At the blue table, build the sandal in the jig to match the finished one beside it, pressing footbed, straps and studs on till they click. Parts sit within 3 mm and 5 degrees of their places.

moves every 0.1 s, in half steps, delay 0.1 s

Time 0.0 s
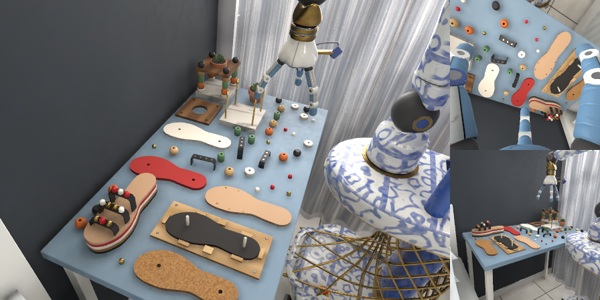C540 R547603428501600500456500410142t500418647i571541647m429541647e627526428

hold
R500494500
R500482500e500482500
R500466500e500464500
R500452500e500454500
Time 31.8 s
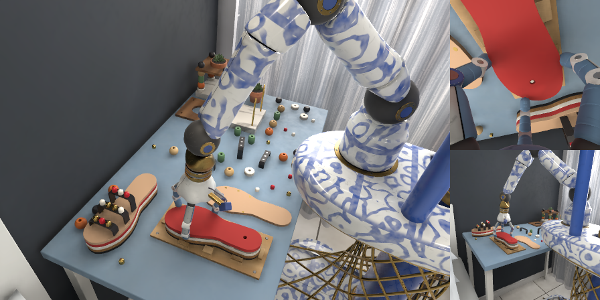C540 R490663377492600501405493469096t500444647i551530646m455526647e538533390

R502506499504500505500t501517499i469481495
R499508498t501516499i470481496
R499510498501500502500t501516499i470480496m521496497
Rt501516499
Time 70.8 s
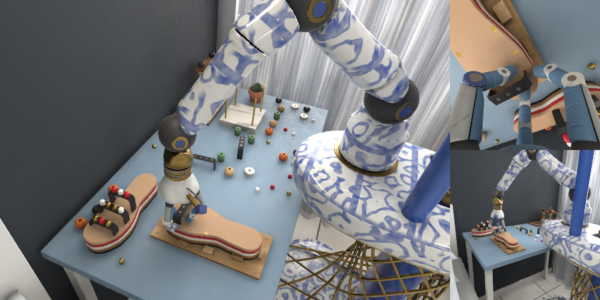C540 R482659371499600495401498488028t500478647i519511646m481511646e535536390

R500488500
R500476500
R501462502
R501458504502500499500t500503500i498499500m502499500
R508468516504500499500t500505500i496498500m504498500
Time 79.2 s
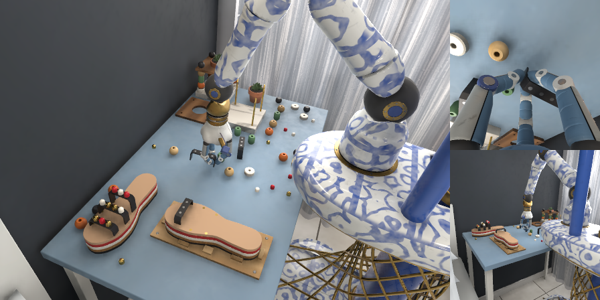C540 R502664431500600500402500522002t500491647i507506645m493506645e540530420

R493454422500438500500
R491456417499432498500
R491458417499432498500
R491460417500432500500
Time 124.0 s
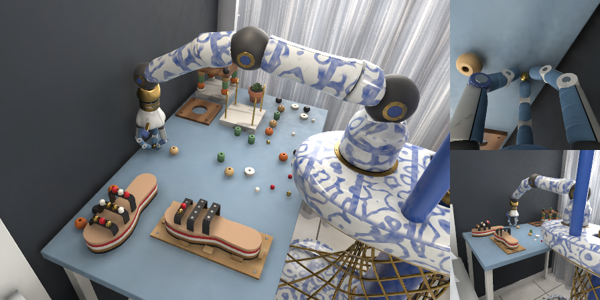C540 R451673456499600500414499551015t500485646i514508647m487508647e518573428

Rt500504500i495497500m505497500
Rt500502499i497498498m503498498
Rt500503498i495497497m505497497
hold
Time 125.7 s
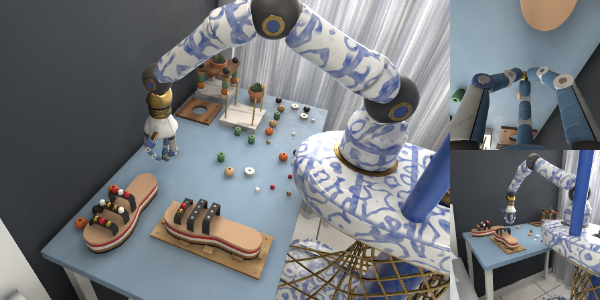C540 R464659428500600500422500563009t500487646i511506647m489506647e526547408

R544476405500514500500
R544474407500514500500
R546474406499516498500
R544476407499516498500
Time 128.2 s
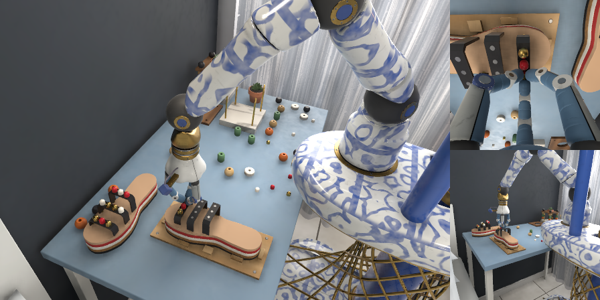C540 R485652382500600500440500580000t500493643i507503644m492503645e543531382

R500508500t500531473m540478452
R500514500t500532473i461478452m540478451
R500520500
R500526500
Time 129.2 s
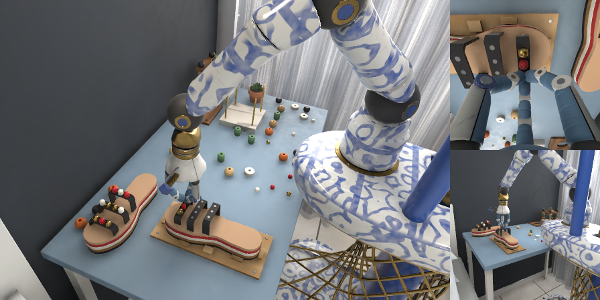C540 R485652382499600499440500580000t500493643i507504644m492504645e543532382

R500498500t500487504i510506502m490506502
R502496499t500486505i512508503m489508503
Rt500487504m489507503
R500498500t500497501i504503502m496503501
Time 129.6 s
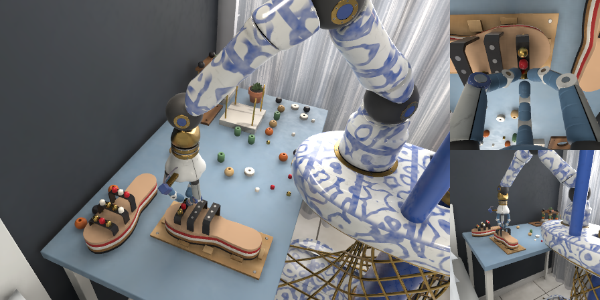C540 R485652382500600500440500580017t500482646i513508645m486508646e543531382

Ri501500500
R500498500t500502499m501499500
R500490500
R503478501
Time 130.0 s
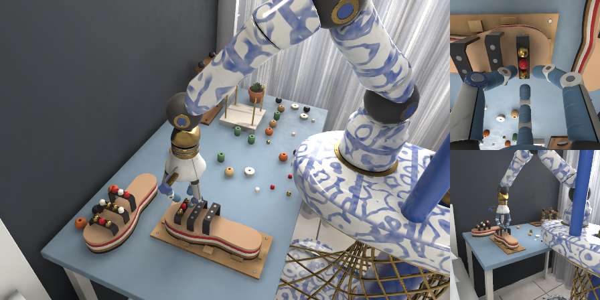C540 R485652382500600500440500580026t500479647i518510646m482511647e543531382

R513470508
R529470516500498500500
R551490525500496500500e530472507
R563512531502496499500e524478509
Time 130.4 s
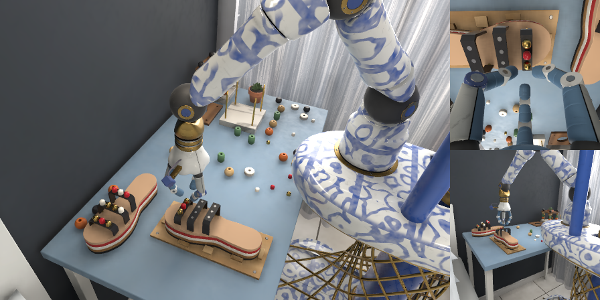C540 R488646384500600499439500580025t500480646i518510646m482510647e547527384

R561532530502496499500e510488511
R549542526500496500500e496500512
R530540515
R515528508
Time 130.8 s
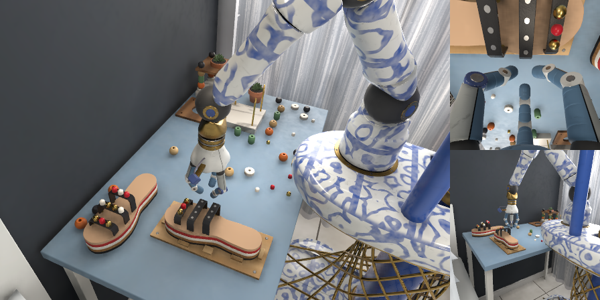C540 R500651390499600500437500578025t500480646i518510646m482510647e550524386

R507514502
hold
hold
R498500501
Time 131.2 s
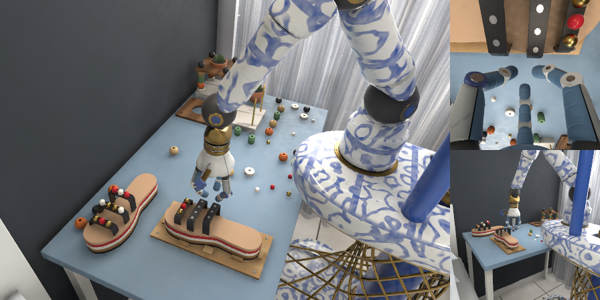C540 R502655391500600500437500578025t500480646i518510646m482510647e548525386

hold
B497495500
B491486500
B485476500
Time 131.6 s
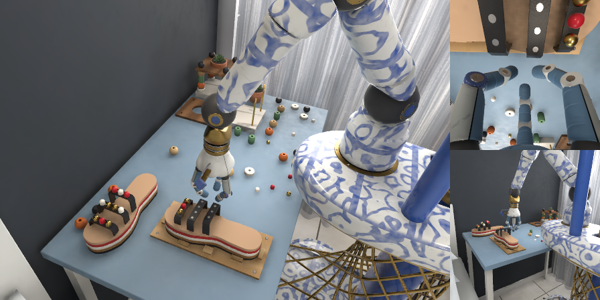C540 R503656391500600500437500578025t500480646i518510646m482510647e549525386

B480468500
B476462500
B474459500
B474458500
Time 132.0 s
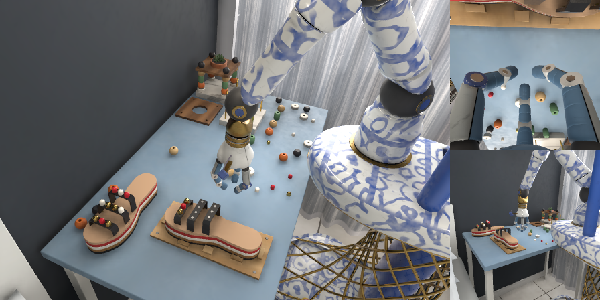C540 R517655400500600500437500578025t500480646i518510646m482510647e561525394

B476461500
R500500500 B479467500
B484474500
B489483500
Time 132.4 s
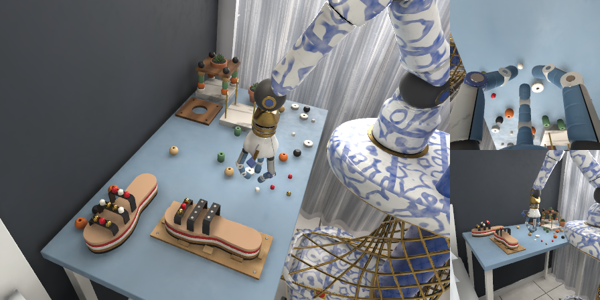C540 R532655410500600500437500578025t500480646i518510646m482510647e577525404

hold
hold
hold
hold
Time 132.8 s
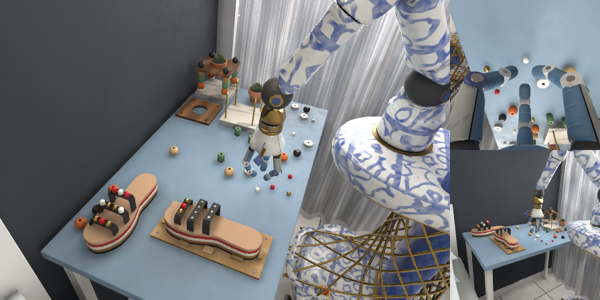C540 R535655411500600500437500578025t500480646i518510646m482510647e581525407

hold
hold
hold
R501508502
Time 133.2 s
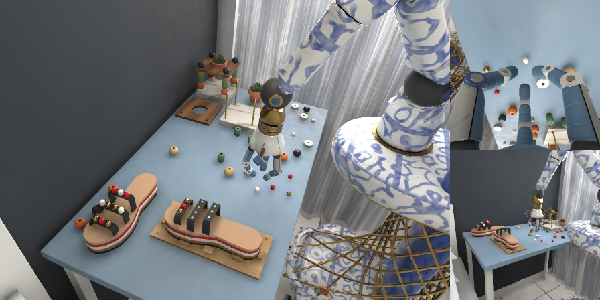C540 R535655411500600500437500578025t500480646i518510646m482510647e581525407

R501516502
R501530502
R501536502
R503534501
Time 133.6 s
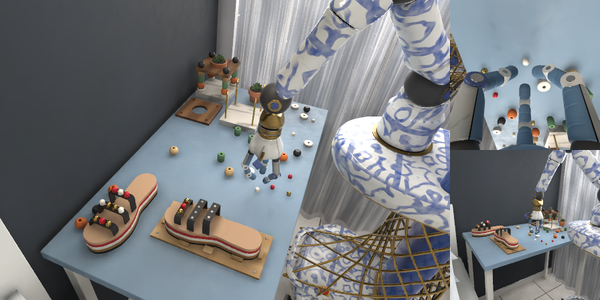C540 R535660412500600500437500578025t500480646i518510646m482510647e579527407

R501524504
R501512502
hold
hold
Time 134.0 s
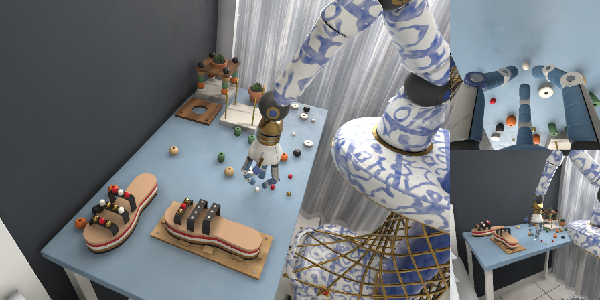C540 R535664412500600500437500578025t500480646i518510646m482510647e575530407

hold
R500508500
R500520500
R498532501
R499538503
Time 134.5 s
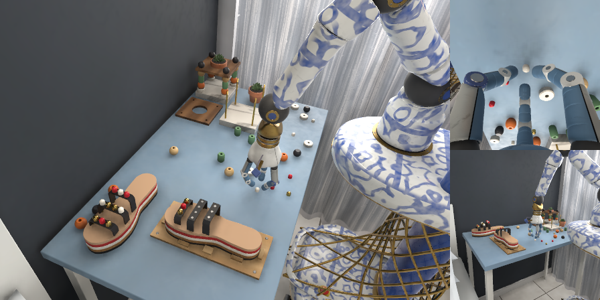C540 R535667412500600500437500578025t500480646i518510646m482510647e574531407

R500534500
R500526500500498500500
R500514500
hold
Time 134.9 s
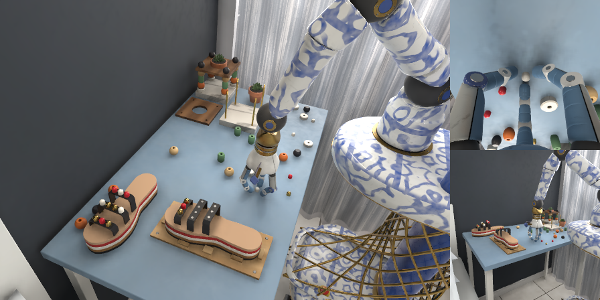C540 R535673412500600500436500577024t500480646i518510646m482510646e570536407

Rt500504500i496498500m504498500
R500506500
hold
Rt500504500i496498500m504498500
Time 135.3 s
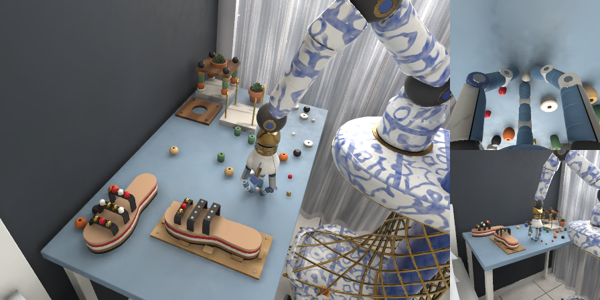C540 R535673412500600500436500577019t500482646i515509646m485508646e569536408

hold
Rt500504500i497498500m503498500
Rt500504500i496498500m503498500
Rt500504500i499499500m501500500
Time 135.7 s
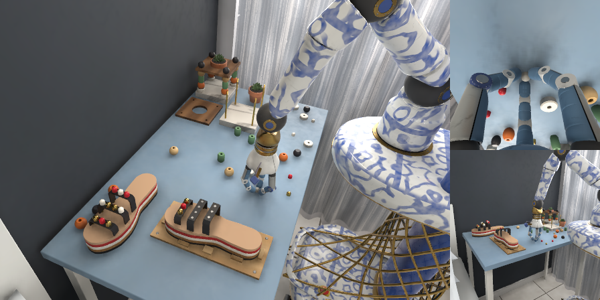C540 R535673412500600500436500577012t500486646i512507646m488506646e569536408

Rt500504500i501501500m499501500
Rt500501499i497498498m503499498
Rt500502499i495496498m505497498
Ri494496498m506497498
Rt500502499i495497498m505498498
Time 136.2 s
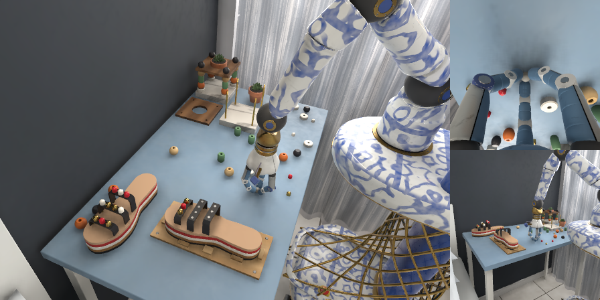C540 R535673412500600500436500577009t500488646i511506646m488506646e569536408

hold
hold
R500492500
R497474497
R482452483i495499498
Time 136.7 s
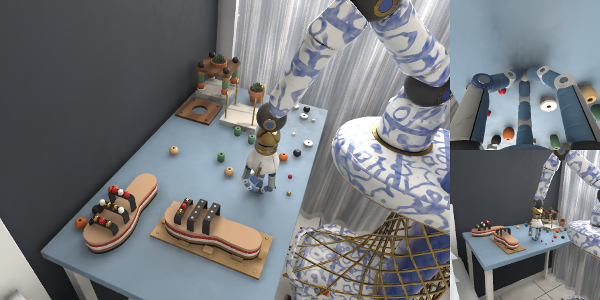C540 R535672412500600500436500577009t500487646i511506646m489506646e570536408

R465438465500502500500
R448438446
R436444435
R430448431500502500500
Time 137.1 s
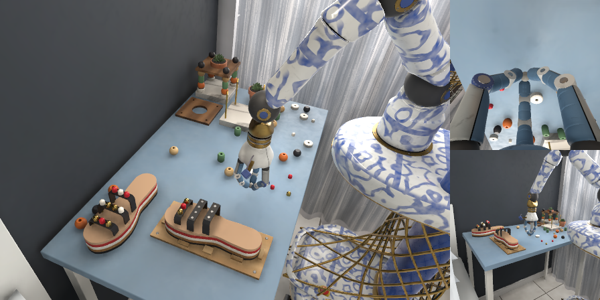C540 R527660404500600500437500578009t500487646i511506646m489506646e575532403

R429448429
R429448429500502500500
R429452429
R426460426500502500500
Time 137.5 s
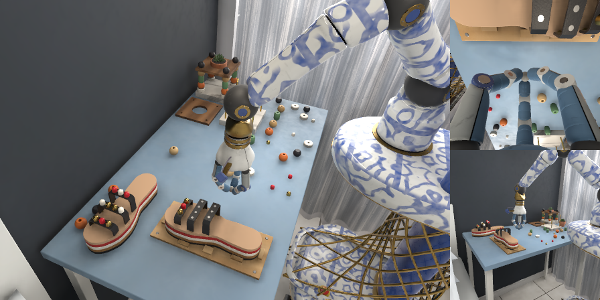C540 R512649389500600500438500579009t500487646i511506646m489506646e576535396

R426468426
R427486428
R433502434499502503500
R449512450
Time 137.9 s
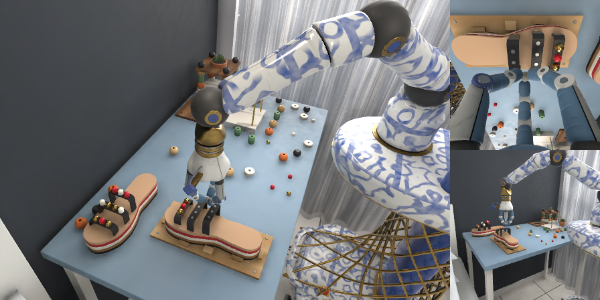C540 R497644374501600501439500579009t500487646i511506646m489506646e570546391

R468512469
R485508486
hold
hold
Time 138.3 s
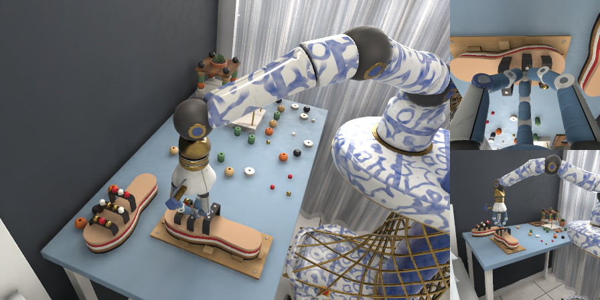C540 R491646368500600500439500580009t500487646i511506646m489506646e565556389

R500498500
R500500500
R497508499
R495514497
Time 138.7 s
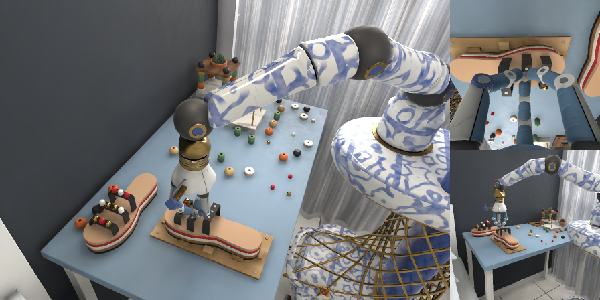C540 R491646368500600500439500580009t500487646i511506646m489506646e565556389

R495518497
R497516499
R498510501
hold
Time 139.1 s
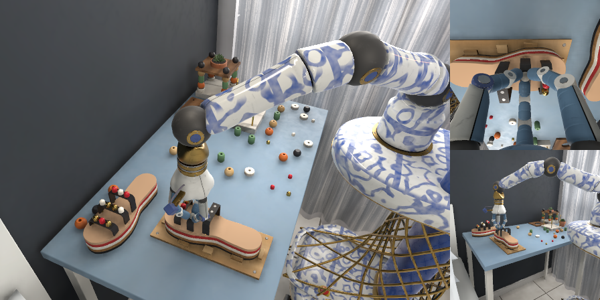C540 R490650368500600500439500580009t500488646i511506646m488506646e564559388

R500500500i496497498m504498498
hold
Rt500506497i491495495m509495495
R500496500t500519489i476486482m524487483
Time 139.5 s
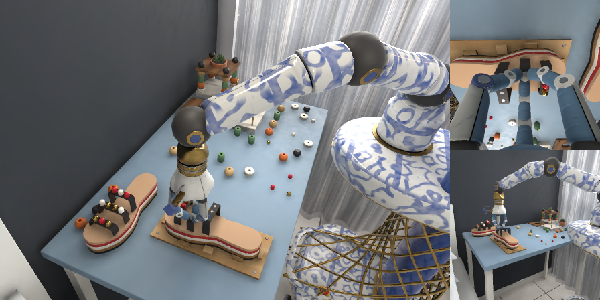C540 R490650368500600500439500580009t500488646i511506646m488506646e564559388

R500494500t500531478i463479463m538479464
R500494500t500536470i458476451m543477451
R500500500t500530475i462479456m540479455
R500506500t500530474i461478454m540478453
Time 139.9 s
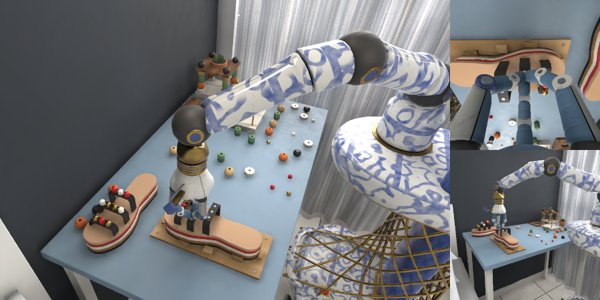C540 R490649368500600500439500580000t500494643i507504644m491504645e564558389

R501514502i461478453m540478452
R500520500
R500526500
hold
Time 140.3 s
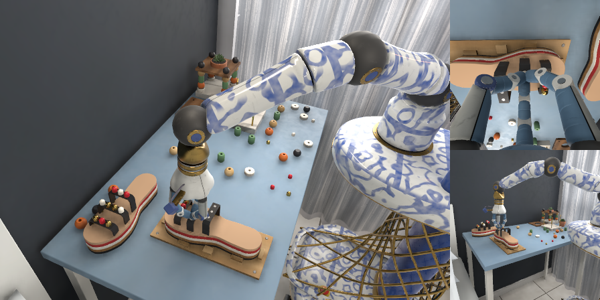C540 R490650368499600500439500580000t500494642i507504644m491504645e564559389

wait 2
R500520500t500527477i464479459m538479458
R501512502t500513491i478488481m524488480
R501504502t500494502i501501499m501501498
R500496500t500486504i510506503m492506502
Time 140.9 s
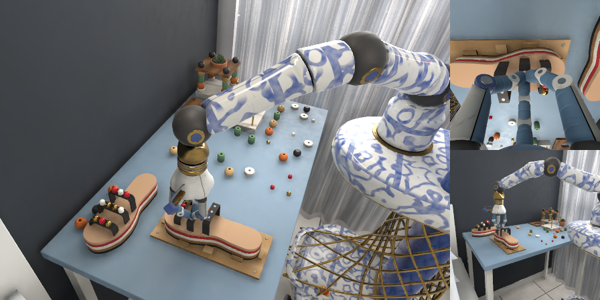C540 R490650368499600500439500580000t500494642i507504644m491504644e564559389

R500494500t500484505i512507503m490508503
Rt500487504i510507503m490507503
Rt500497501i504503501m496503501
Rm499500500
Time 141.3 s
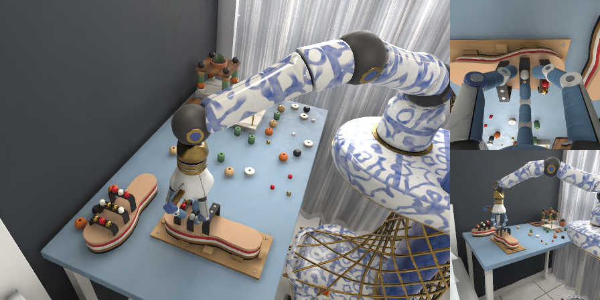C540 R490649368500600500439500580027t500478647i518510647m482511647e564558389

R502498499t500502499i499499500m501499500
R503484501
R504470505500502500500t500501500
R515468526
R529476549500504500500
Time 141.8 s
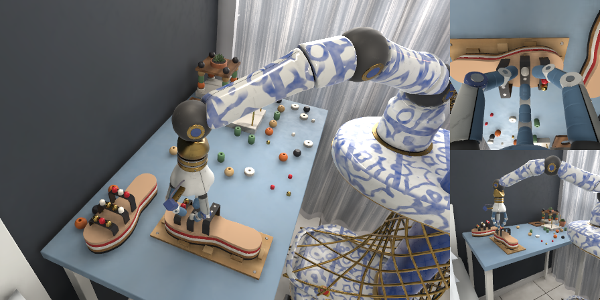C540 R490646368500600500440500580024t500480646i517510647m482510647e564556389

R545492576500506500500e529434518
R552508592499508498500e530438521
R557518599501510497500e525444530
R559520600502510499500e520452535
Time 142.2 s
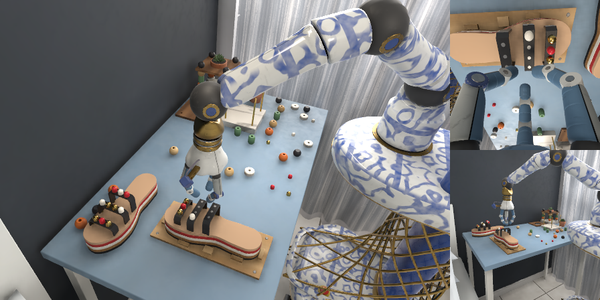C540 R498644382500600499443500582024t500480647i517510647m483510647e570543393

R559522598502508499500e519458536
R559522598500508500500e513466538
R557524599499508498500
R557524601501510497500
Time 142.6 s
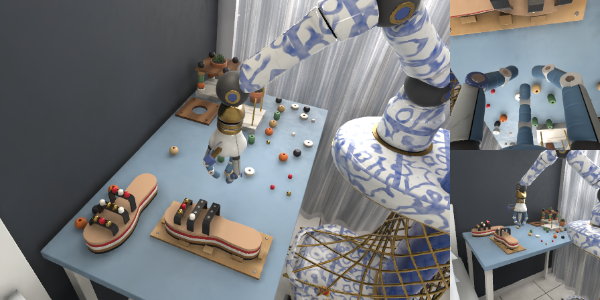C540 R510648403499600499448500586024t500480647i517510647m483510647e574534401

R559524598502510499500
R559522598502508499500
R559522598502508499500
R557524599499508498500
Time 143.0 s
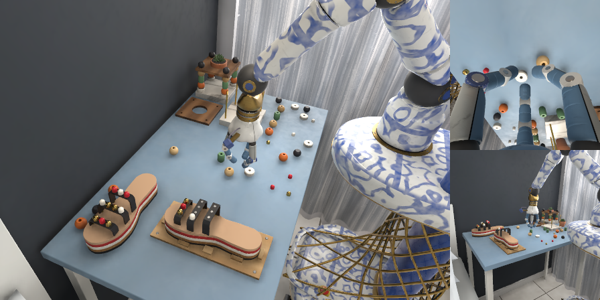C540 R523653423499600500454500589024t500480647i517510647m483510647e575529410

R557524599499510498500
R557524601502510499500
R559524598502508499500
R559524598500508500500
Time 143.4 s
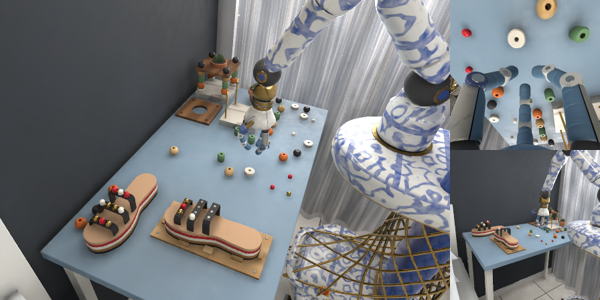C540 R535658444500600500460500592024t500480647i517510647m483510647e575527423

R556522595500508500500
R550520586502508499500
R538514563502506499500
R524510540
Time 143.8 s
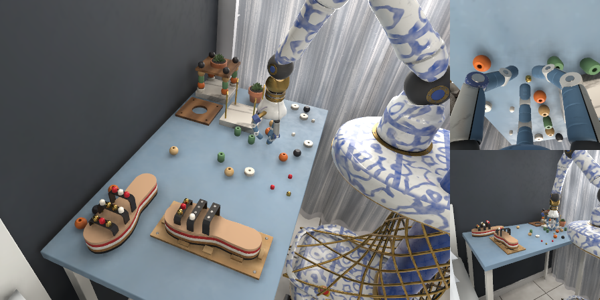C540 R546663463500600499465500594024t500480647i517510647m483510647e575528438

R513504521
hold
hold
R499500498500502500500
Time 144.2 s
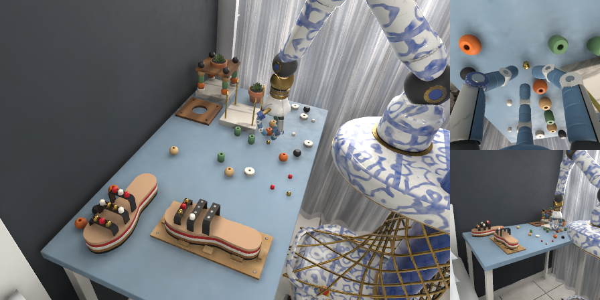C540 R550664468500600500466500594024t500480647i517510647m483510647e575528443

hold
hold
R498508501
R496518501
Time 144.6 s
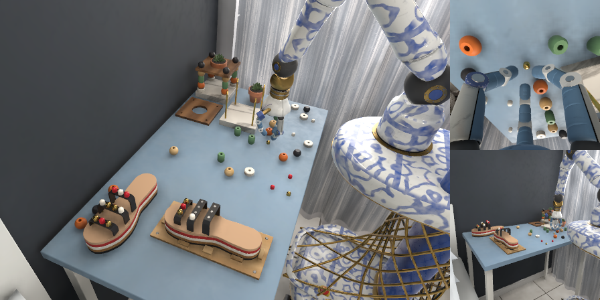C540 R550664468500600500467500594024t500480647i517510647m483510647e575528442

R496532501
R497538499
R497534499
R498526501
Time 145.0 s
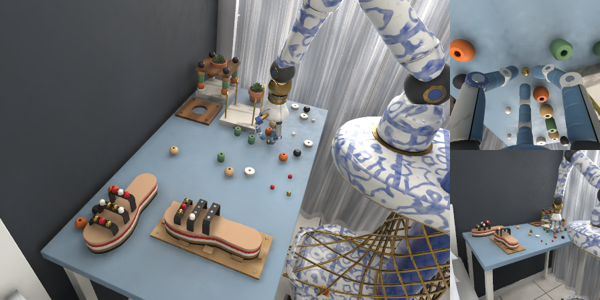C540 R549670468500600500467500594024t500480647i517510647m483510647e572532445

R500514500
R500508500t500503500i498499500m502499500
Rt500505500i496498500m504498500
hold
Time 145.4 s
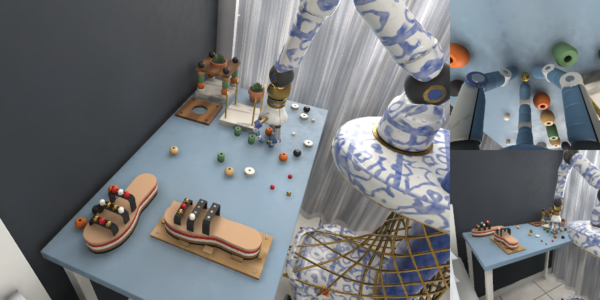C540 R549672468500600500467500595023t500480647i517510646m483510646e570534446

Rt500505500i496497500m504498500
Rt500505500i496498500m504498500
Rt500505500i496498500m504498500
Rt500505500i496497500m504497500
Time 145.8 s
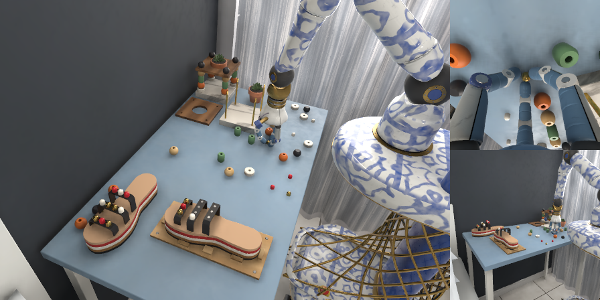C540 R549672468500600499467501594014t500485647i513507647m487508646e571534447

Rt500505500i500501500m499500500
Rt500502499i497499499m503499499
Rt500503498i495497497m505497497
hold
Rt500504498i494497497
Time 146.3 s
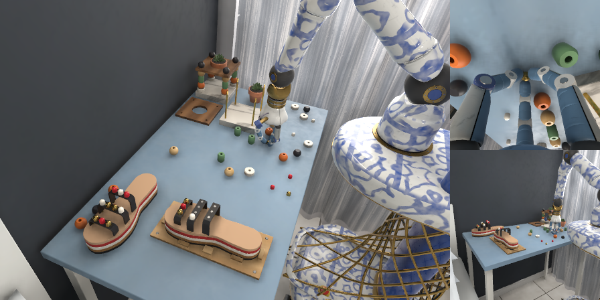C540 R549673468500600499467501594009t500488646i511506646m489506646e571534447

Rm505498498
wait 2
R501492502
R497476497
R485460475500498500500
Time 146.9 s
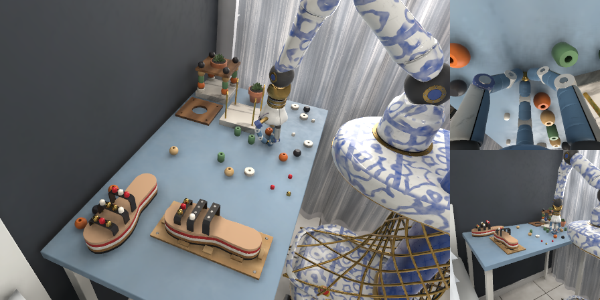C540 R549672468500600500467500594009t500488646i511506646m489506646e571534446

R473454450500496500500i495497498m506497498
R456460426500492500500
R447468412500490500500
R444474405499492498500
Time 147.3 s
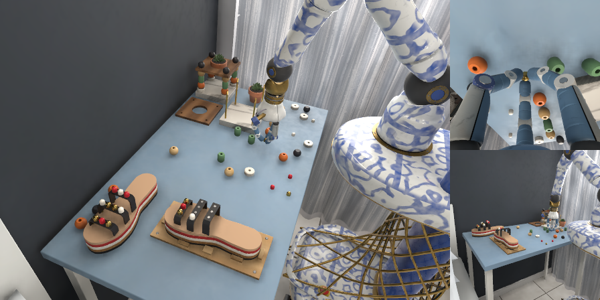C540 R544664459500600500464500593009t500488646i511506646m489506647e573529436

R443476401500492500500
R444476403500490500500
R444476403500490500500e501506430
R444476405500492500500e501510434
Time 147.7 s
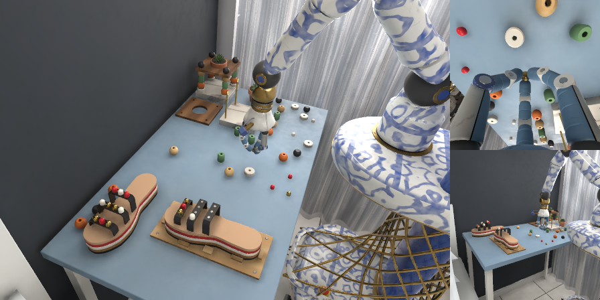C540 R532659440500600500458500591009t500488646i511506647m489506647e574529420

R444476403500492500500e502512442
R444474405498490501500e502516451
R444474405498490501500e499518454
R443476405498490501500
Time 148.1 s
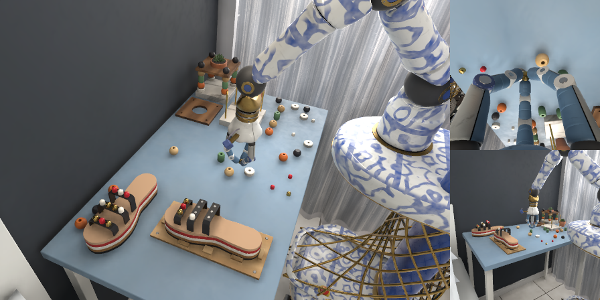C540 R520654420501600500453500588009t500488646i511506647m489506647e574531408

R443476405500492500500
R444476405501492502500
R444476405499492503500
R444478405498490501500
